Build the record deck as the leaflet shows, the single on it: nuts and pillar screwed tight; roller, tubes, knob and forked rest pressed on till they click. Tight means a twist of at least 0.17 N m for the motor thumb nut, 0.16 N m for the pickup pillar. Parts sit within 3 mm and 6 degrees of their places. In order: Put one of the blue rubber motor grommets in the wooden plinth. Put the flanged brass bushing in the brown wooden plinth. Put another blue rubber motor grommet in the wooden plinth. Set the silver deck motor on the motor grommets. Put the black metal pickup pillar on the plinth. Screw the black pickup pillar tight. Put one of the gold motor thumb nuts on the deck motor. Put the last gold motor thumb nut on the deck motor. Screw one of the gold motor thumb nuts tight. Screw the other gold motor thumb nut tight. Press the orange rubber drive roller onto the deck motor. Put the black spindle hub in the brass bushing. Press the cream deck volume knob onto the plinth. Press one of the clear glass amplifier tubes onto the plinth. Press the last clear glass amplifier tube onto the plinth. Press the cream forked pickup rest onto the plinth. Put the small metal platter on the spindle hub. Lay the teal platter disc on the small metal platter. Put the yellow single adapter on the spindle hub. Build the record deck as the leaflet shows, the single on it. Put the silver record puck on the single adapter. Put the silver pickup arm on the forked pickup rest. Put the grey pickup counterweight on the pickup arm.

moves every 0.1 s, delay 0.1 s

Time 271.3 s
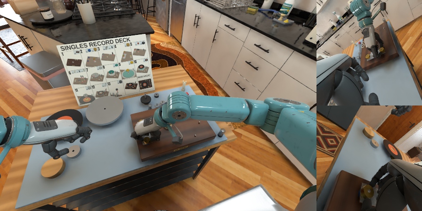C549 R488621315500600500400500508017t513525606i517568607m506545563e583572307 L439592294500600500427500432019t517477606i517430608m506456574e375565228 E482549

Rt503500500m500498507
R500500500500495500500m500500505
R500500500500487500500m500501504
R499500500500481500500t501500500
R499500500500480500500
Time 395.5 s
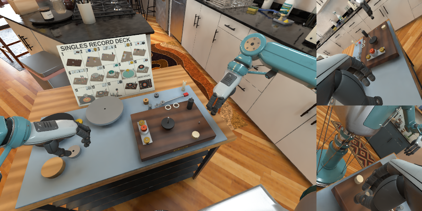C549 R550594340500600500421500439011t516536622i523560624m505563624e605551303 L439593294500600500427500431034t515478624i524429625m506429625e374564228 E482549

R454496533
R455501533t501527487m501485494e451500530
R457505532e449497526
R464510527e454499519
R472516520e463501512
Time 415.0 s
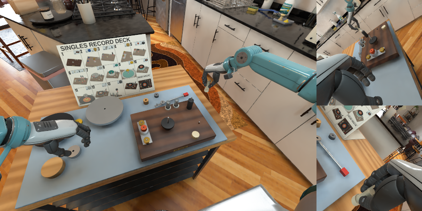C549 R561607379501600501439499579006t515535623i524555625m505556624e610552298 L439593294500600500427500432034t515478624i524429625m506429625e374564228 E482549

R487492448499493501500t504531485i496483492m500485492
R483493449499493501500
R480493449499494501500m498484491
R478494450499494500500i494488494
R476496452499495500500t503530485i494490495m499479489
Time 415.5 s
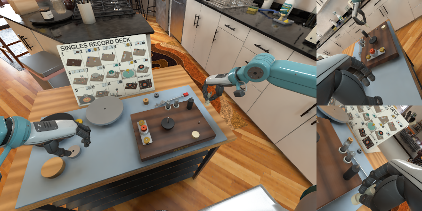C549 R552603352500600501430499571000t518541621i525548622m502557625e621544286 L439593294500600500427500432034t515478624i524429625m506429625e374564228 E482549

R476498457499496501500i495491496m503482491
R481502467499497501500
R487506478499498500500t502525487i495488495m502480490
R493512489499498500500
R498515496t503514493m502493497
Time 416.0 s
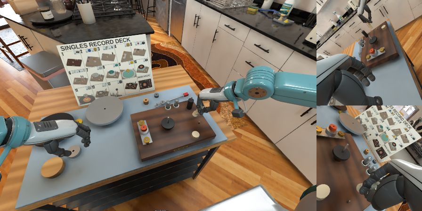C549 R543605336500600500426500567000t516553617i526548623m505547621e623544284 L439593294500600500427500432034t515478624i524429625m506429625e374564228 E482549

R500510500t501506498i495492498m500495499
Ri495493498m500494498
R500500500t501507497i495491497
Rt502508496i495490495m501492496
hold
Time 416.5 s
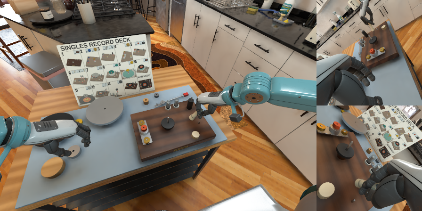C549 R543608336500600500426500567000t516553618i525548625m505549623e622544284 L439593294500600500427500432034t515478624i524429625m506429625e374564228 E482549

R500500500500498499500
R501499500500496497500
R501499500501494495500
R501499500501492494500
R502499500501490492500
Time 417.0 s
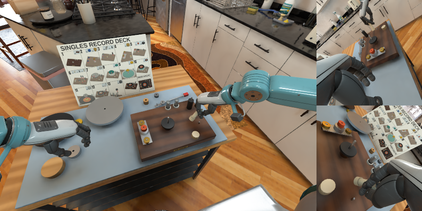C549 R544607336506600501420504560000t516554618i525547624m506552624e622545285 L439593294500600500427500432034t515478624i524429625m506429625e374564228 E482549

R503498500502489491500
R503498500503488491500
R502498499503487491500
R503498499503487491500
R503499499503487491500
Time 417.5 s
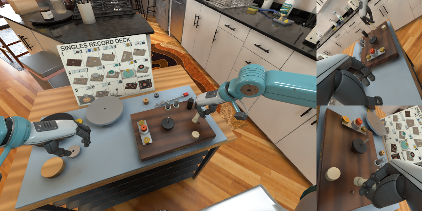C549 R546606336522597510410516542000t516554618i525547624m506552624e620547288 L439593294500600500427500432034t515478624i524429625m506429625e374564228 E482549

R503499499504488491500
R502499499504489492500
R502499499504489493500
R503499499504490494500e499497502
R502499499503493495500
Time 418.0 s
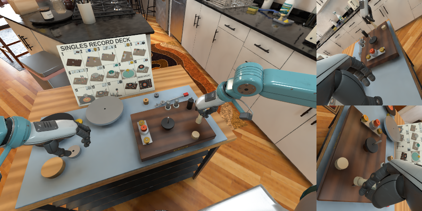C549 R548606336532592523407527524000t516554618i525547624m506552624e619547289 L439593294500600500427500432034t515478624i524429625m506429625e374563228 E482549

R502499500502495496500
hold
hold
hold
R500501499503502500500t501503499i496493497m499490496
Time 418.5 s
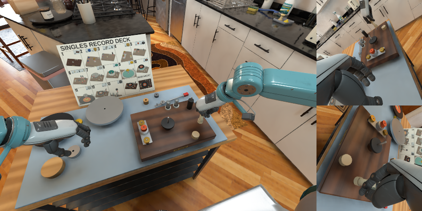C549 R549605336534590526407529520000t516554618i525547624m506552624e618546290 L439592294500600500427500432034t515478624i524429625m506429625e374563228 E482549

R500502499506505500500t501500500i497495498m499491497
R500503499508506499500t501499501i497495498m500492497
R499503499508505499500t501498501i498495498m501494498
R499503499506504499500t501492503i498498499m502497499
R500502499504503499500
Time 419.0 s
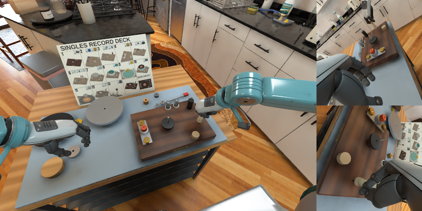C549 R549606336538586533409527532000t515552619i524548624m505551624e619548289 L439592294500600500427500432034t515478624i524429625m506429625e374563228 E482549

R500501499502502500500
R500500500501501500500t501495502m501494498
Rt501497502i498498499
Rt503500501i499498500m500489496
Rt503502500i499498499m500488495
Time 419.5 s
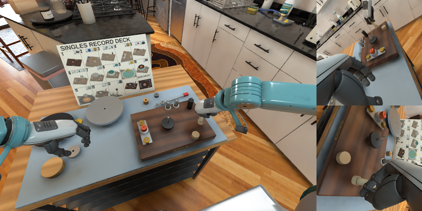C549 R549607336539585534410527534000t513549620i523545624m506556627e619548289 L439592294500600500427500432034t515478624i524429625m506429625e374563228 E482549

Rt504503499
Rt503498501i500500499m499491496
Rt502491503i502505502m500494498
hold
hold
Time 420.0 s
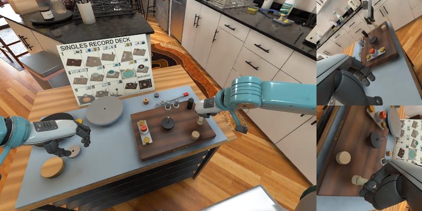C549 R549607336539585535410527534000t513548620i523545624m506557627e619548289 L439592294500600500427500432034t515478624i524429625m506429625e374563228 E482549

Rt501493502m500493497
Ri502504502
hold
R500500499502503500500
R500501498506506500500
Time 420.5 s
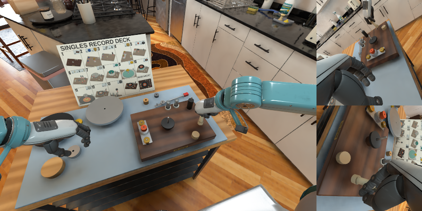C549 R549607336539585535411527536000t512542622i524546624m507556627e619548289 L439592294500600500427500432034t515478624i524429625m506429625e374563228 E482549

R500501498508508499500t502502499i500501500m499492496
R500501498509508499500t502508497i499498499m499489495
R499501498509509499500t502509497
R499501498509509499500t502500501i501503501m500494498
R499501498507507499500t502496502i501504502m500496499
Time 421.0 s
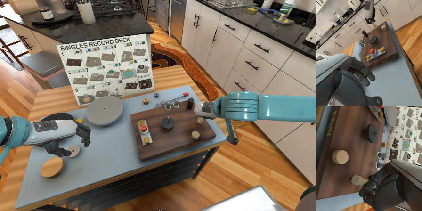C549 R549607335546578541418521553000t512544621i524545624m506554626e617553290 L439592294500600500427500432034t515478624i524429625m506429625e374563228 E482549

R499501499505506499500
R500500499503504499500
hold
R500500500t501499500
hold
hold
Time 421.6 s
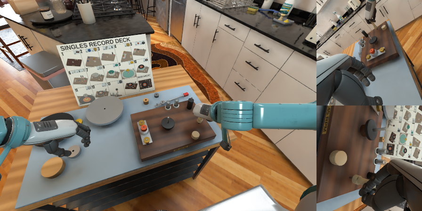C549 R549607335550576542421519559000t513541622i524547624m506555627e615556291 L439592294500600500427500432034t515478624i524429625m506429625e374563228 E482549

R499500500498502499500
R499500500496503498500
R498499500496503498500
R499499500498503498500t502500501i500502501
R500501500499502499500
